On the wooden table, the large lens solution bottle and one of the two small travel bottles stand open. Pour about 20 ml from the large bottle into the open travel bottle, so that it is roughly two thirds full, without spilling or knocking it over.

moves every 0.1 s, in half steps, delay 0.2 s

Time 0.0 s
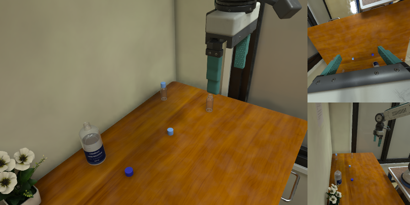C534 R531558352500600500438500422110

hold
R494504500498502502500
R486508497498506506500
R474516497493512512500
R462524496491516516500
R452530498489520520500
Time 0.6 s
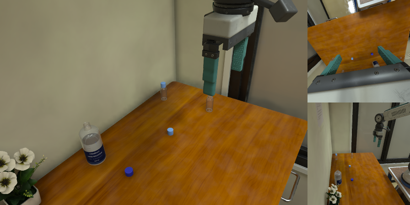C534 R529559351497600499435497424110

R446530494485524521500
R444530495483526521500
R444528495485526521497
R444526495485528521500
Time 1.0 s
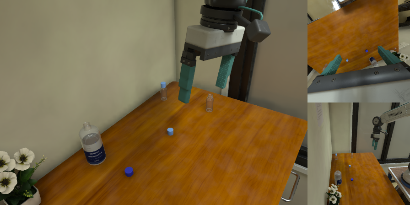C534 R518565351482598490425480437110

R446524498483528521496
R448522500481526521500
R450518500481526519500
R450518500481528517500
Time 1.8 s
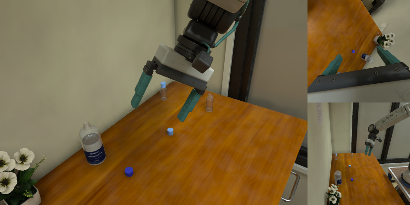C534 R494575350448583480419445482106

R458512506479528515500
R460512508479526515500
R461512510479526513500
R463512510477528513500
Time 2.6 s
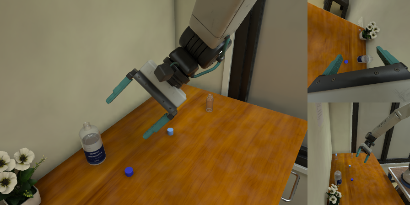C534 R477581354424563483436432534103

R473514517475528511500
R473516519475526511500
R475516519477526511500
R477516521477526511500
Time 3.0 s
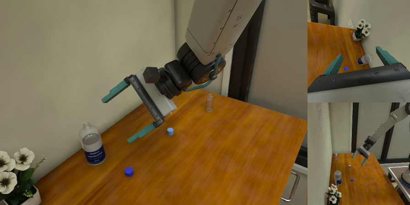C534 R470584358416552488452435559100

R479518521475526511497
R483520521476526509500
R485522521476528509500
R485524523475528511500
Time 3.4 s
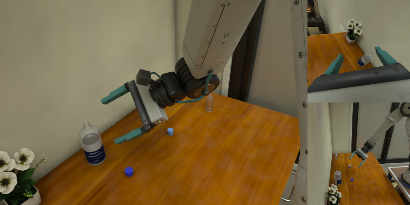C534 R465588362410544497470445578097

R487526523475526511500
R489526524476526509500
R489528524476526509497
R491532524476526509500
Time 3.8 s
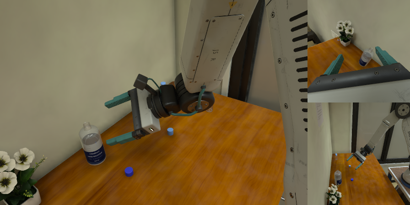C534 R462594368408537508492460591097

R495534526476528509500
R497538524474528507500
R497542524474528507500
R495546524478526507500
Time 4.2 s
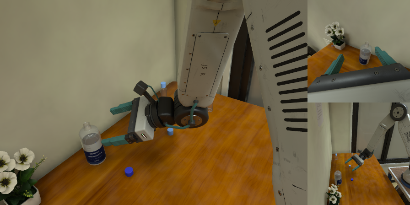C534 R460601373408534520513479597094

R495550520480524507500
R495544516484520505497
R493534512490512502500
R494520506496506500497
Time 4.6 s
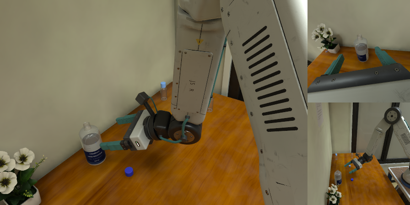C534 R459612378411534531532497595094

hold
R500500500500500500500
hold
hold
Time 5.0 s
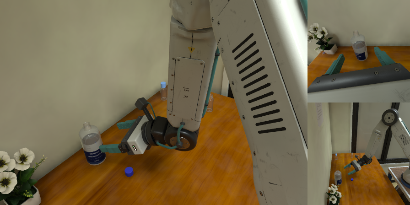C534 R458615379412534534536500593091

hold
R494502502
R488506503500500500497
R476512509
R465516514
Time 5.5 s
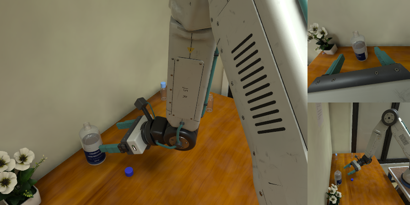C534 R457616380412534534536500593091

R453520518
R449522520500500500496
R445522519
R447520522500500500496
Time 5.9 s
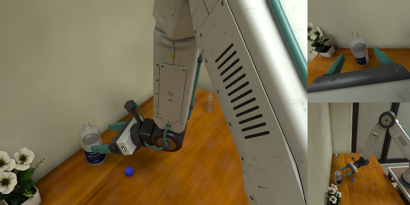C534 R449619383412534534536500593084

R453518518
R461516514500500500497
R471510511
R482506507
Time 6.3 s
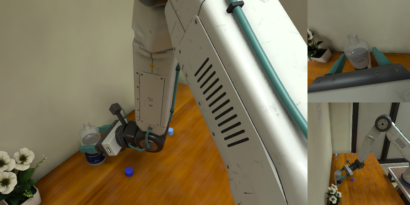C534 R438624387412534533536500593077

R492502504
hold
hold
R500500500500500500496
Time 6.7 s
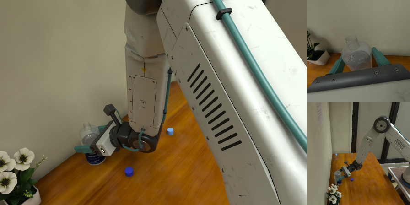C534 R434625389412534534536500593077

hold
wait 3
R500500500500500500496
hold
R500500498500500500496
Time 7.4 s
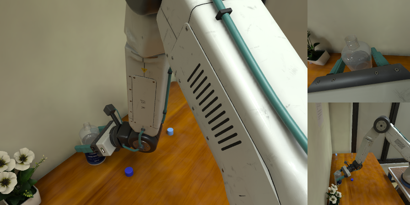C534 R434625389412534534536500593073

hold
R500498500500500500496
hold
R500500500500500500496
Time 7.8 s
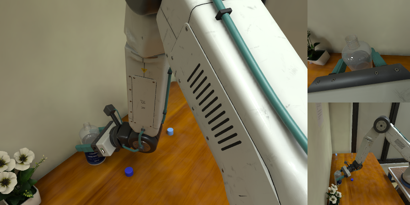C534 R434625388412534534536500593065

hold
hold
hold
R500500500500500500496
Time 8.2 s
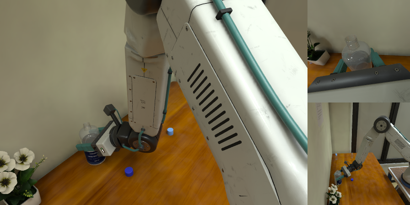C534 R434625389412534534536500593060

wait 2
R502492500
R504484500
R510470504
R520460511
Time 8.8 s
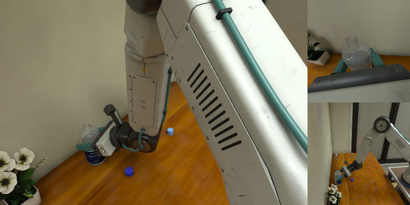C534 R435625389412534533536500593059

R539456520
R557458527498502500500
R571466531492502500500
R581476534488502501500
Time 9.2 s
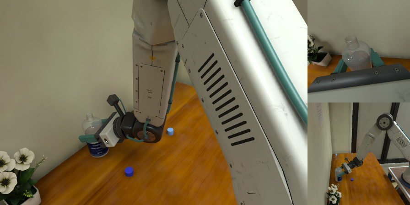C534 R439617391412535534536500593059

R587484534482502501500
R587490530478500499500
R587494528476500499500
R589496528474502501500
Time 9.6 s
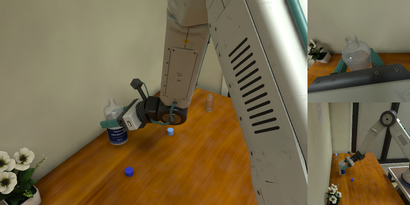C534 R457612398413537531537509592059

R589500526472502501500
R589504526470502499500
R589506526468502499500
R587506524468502499500
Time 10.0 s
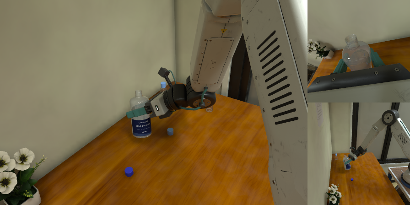C534 R476611404413543524538528588059

R585506524468502499500
R585508524468502501500
R585510524468502501500
R581512524468500499500
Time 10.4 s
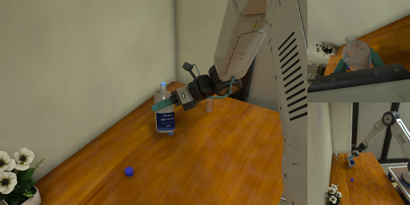C534 R496613409414548514539548579059

R579512524468500499500
R579516524468502501500
R579518526468502501500
R577522528468500499500
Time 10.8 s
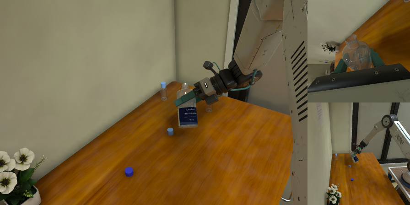C534 R514616415414551502540566564059

R571528527470500499500
R561534527474502499500
R545536522480502499500
R529532517486500499500
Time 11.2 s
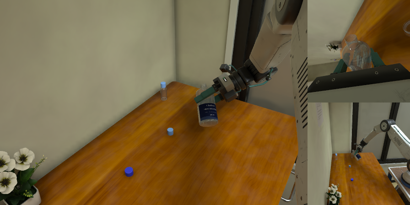C534 R532621421414550490541579546059

R513526513
R504516508
R500506502
R500502500
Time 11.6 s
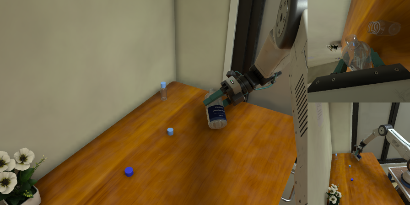C534 R539628425414549485541583537059

R500498500498500500500
hold
hold
hold
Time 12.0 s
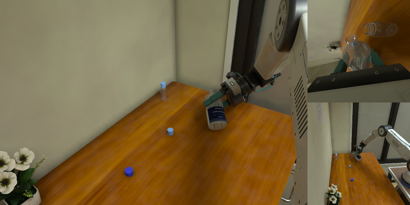C534 R539629425414549485541583537059

hold
hold
hold
hold
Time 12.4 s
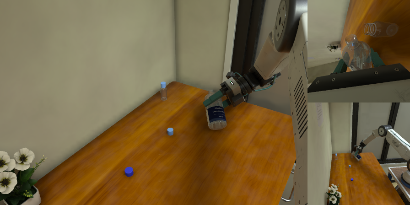C534 R539629425414549485541583537059

hold
hold
hold
hold
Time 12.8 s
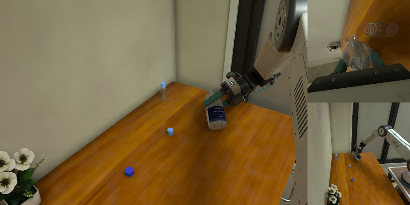C534 R539629425414549485541583537059

hold
hold
R502500500
R502502500498500500500
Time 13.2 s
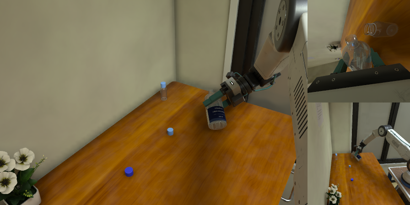C534 R539629425414549485541583537059

R502502502494500502500
R500504504492500502500
R500506502490500500500
R500500500488500499500
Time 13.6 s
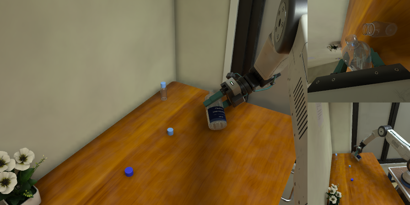C534 R539630425414548484541584535059

R502494500486500499500
R500492498486500499500
R500492498486500501500
R500492498488500501500
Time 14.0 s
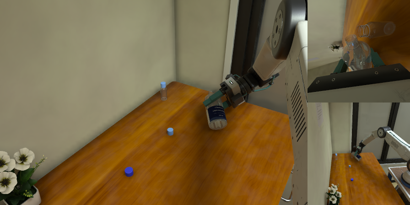C534 R539630426414547479541587528059

R500494498488500499500
R500492498490500500500
R500494498490500500500
R500494498492500500500
